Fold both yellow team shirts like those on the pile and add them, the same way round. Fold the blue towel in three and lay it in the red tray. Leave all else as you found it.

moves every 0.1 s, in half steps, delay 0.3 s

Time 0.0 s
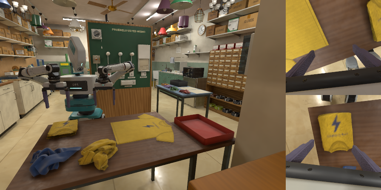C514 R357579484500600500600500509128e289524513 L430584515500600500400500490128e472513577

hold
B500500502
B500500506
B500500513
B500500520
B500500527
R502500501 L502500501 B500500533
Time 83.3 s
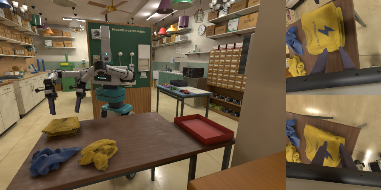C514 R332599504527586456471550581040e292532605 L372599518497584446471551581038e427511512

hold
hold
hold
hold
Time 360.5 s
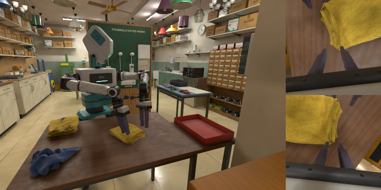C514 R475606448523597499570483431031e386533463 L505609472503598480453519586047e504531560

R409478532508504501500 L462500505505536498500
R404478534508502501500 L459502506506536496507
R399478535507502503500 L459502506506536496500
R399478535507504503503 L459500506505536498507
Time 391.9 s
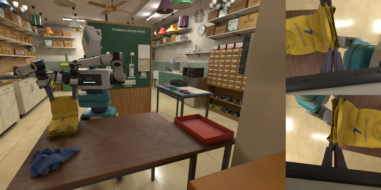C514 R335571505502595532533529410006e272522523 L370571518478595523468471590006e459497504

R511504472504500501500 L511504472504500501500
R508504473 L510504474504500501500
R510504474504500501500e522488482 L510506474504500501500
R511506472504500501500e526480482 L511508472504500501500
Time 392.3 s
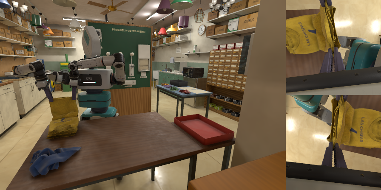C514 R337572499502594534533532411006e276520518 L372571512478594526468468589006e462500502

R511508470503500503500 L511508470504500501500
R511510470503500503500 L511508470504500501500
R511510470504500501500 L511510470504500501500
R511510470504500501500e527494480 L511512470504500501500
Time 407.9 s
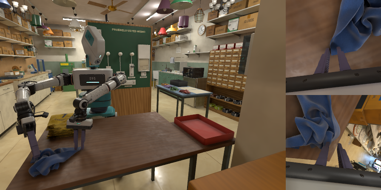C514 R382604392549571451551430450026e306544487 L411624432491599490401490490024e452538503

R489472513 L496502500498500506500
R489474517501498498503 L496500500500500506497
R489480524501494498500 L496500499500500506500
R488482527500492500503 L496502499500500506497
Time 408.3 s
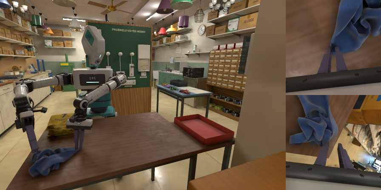C514 R380598394549572451551430450029e302541488 L411624432488599490401487490013e453538503

R489484530500492500500 L496500500500500506500
R491484531500492500500 L496502500500500506497
R488486532500490500500 L496502500500500506500
R488486532502490501505
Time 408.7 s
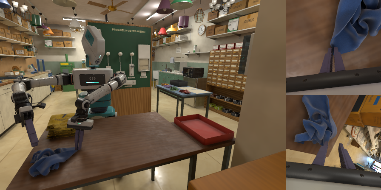C514 R377594399551571452552430451035e297539491 L410624431484598489402483490006e455538503

R491486531502492501500 L497506501
R489484530500492500500
R489484530500490500500 L497506501
R489484530500490500505
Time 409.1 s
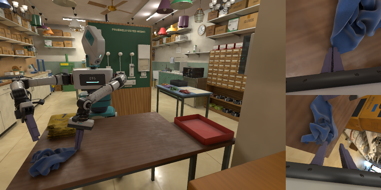C514 R374590407555571456556430455040e290538495 L409623431480597489403479490003e457538503

R489484530500490500500
R489484530500492500500 L497504501
R490486533503492499500
R488486532502490501505
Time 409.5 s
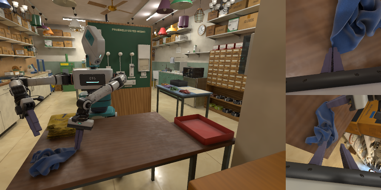C514 R372587413557571459558430459045e286538498 L409623431480597489403479490003e457539503

R487484529500490500500
R492488522 L499504502
R496496511
R501500503502498501500
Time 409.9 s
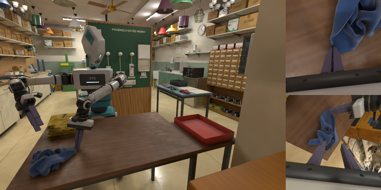C514 R369583420560571464561430463050e281537503 L409623431480597489403479490003e456539503

hold
hold
R501500503505502498500 L501498503500506496500
R501500503510506495500 L503492503501514492500
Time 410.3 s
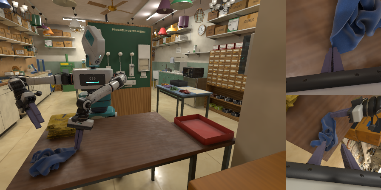C514 R369582423561572465562430464050e280537504 L409623431480597489403479490003e457538503

R500500504513506494500 L505480504499516491500
R502498507513506494503 L509468505499516491500
R502496511513506494500e499492502 L512458507499516491500
R502496511513506494500 L512454509500516489500
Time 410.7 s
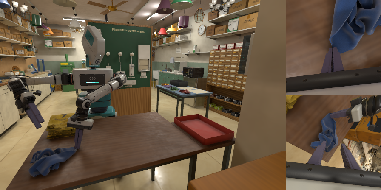C514 R369582423561572467559431459050e280537503 L409622432483598490402483497003e455537503

R501494513511506493500 L514448509500516489500e500460504
R503494516513506494503 L514444509499516491500e503458503
R503494516513506494500 L515442510499516491500e503460503
R504494517513506494500 L515442512501518492500
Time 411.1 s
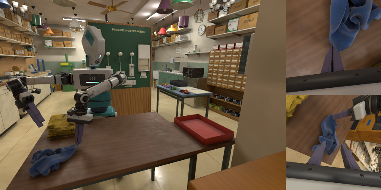C514 R369581425563572471554433450053e280536504 L411612433489599491401490509003e456530503

R503494520512506496500 L517444513502516490500
R502492522512506496500 L517446513500516489500
R504492523513506494500 L515450512496520492500
R504490523513506494503 L515452512494522493500
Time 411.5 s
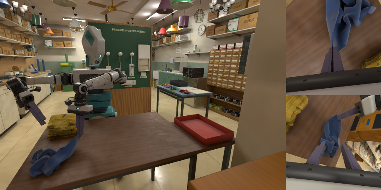C514 R370580429565572475549436441054e279536505 L415600436495599491402497521003e458522505

R504490523513504494500 L518450513494522493500e524458515
R505490526513504494500 L517450517496522494500e523456519
R505490527513506494500 L518450520496524494500
R505490527513506494500 L520448520494524493500
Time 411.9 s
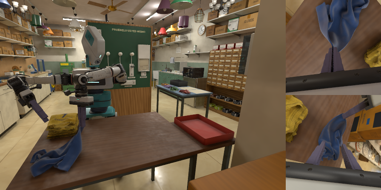C514 R371578434567572479544440433054e278535506 L418589438499599488406503535003e463513508

R505490527513506494500 L519446522494524493500
R505490527513506494500 L519448524494522493500
R505488527513506494500 L521448525494522493500
R505488527513506494503 L522446526494524493500
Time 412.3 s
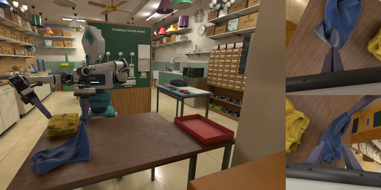C514 R372576440569570483538445426057e276535508 L422577443501599484414510551003e469505513

R504488529513504494500 L522446526494524493500e527466531
R504488529513504494504 L522448526496522494500e524466533
R505488527511506493500 L520448527496522494500e527474529
R507488528510506495500 L520448527494524493500e527476529
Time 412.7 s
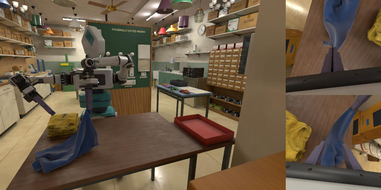C514 R373573446571569486532451419057e274535511 L427566448503598478425517564003e477498519

R507490528512506496500 L520450527494524493500
R505490527513506494500 L520450527494522493500
R505488527513506494500 L519450524494520493500
R505488527513504494503 L518448526491518495500
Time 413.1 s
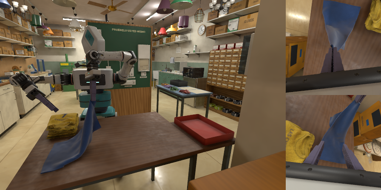C514 R374571452573567489526457414061e272535513 L431554454503596473438523575003e483492526

R504490525513504494500 L519446529491518496500
R505490526513506494500 L520444531491518496500
R504490525513506494500 L520442533491518496500e529484543
R504490523513506494500 L519440535491518496500e528484545
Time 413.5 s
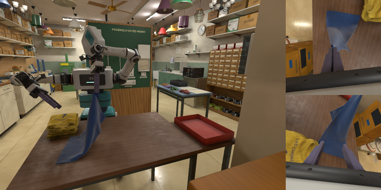C514 R375568458576565492521464409061e270535516 L435543460502594467451530582003e490489533

R504490523513506494500 L520440537491518496500e529490543
R505492521513506494500 L521442536493516497500e528494540
R504492518513504494503 L519442535493516497500
R504492518513504494500 L517442534491518496500
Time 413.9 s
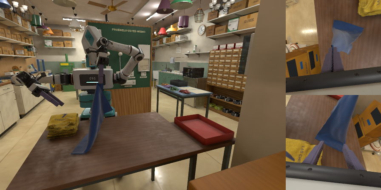C514 R376566463578562494515473405064e269535518 L440530467499591459464538585003e496486543

R503492516513506494500 L518448532491518496500
R503492514513506494504 L518450532491518496500
R502494511513506494500 L513456528491518496500
R502494511513506494500 L512460526491518496500
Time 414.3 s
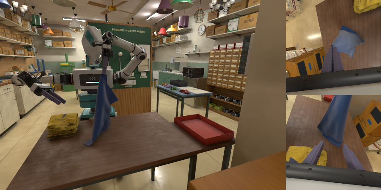C514 R376564467581559497510482402064e267536520 L444518475496588453476544586003e502486550

R502496511512506496500 L509466521491518496500e515504527
R503496510512506496500 L507472515490518498500
R502496505513506494500 L505480510490516498500
R501498503511504493500 L502488505491516496500
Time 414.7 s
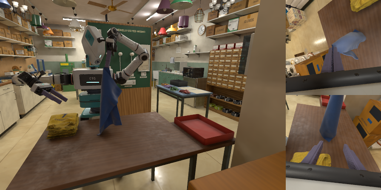C514 R377563470583556499505491401068e267536522 L447508481491585448489551585003e506487556

R500500500508502496500 L502494501494510498500
R500500500503502499500 L500498500498504499500
hold
hold
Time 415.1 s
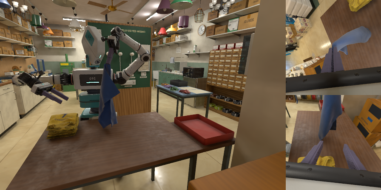C514 R377562471585553500501499400068e266537523 L448505483486582444499557582003e508489558

hold
hold
hold
hold
